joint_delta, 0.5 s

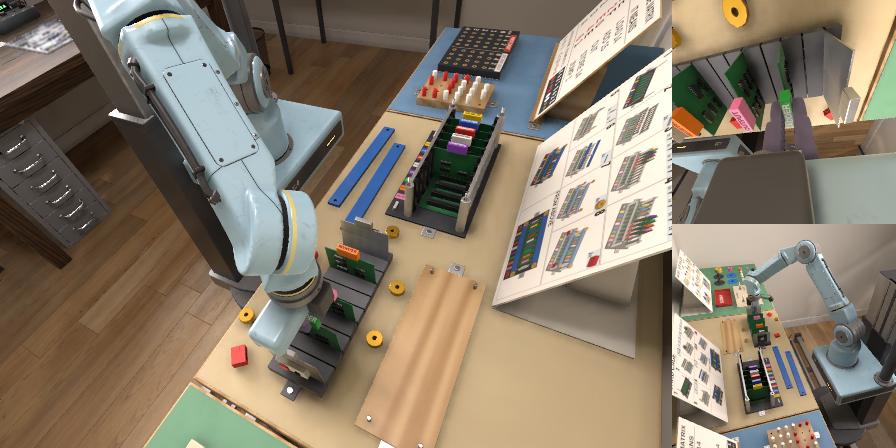R joints 63 39 27 97 -35 59 -44, 436 -374 91, 0 3 -100, -1 -100 -3, 9. Torso joints 459. Base. Camera 630 -546 567, -37 53 -76, 88 46 -11

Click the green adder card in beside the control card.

R502491503494502517489491
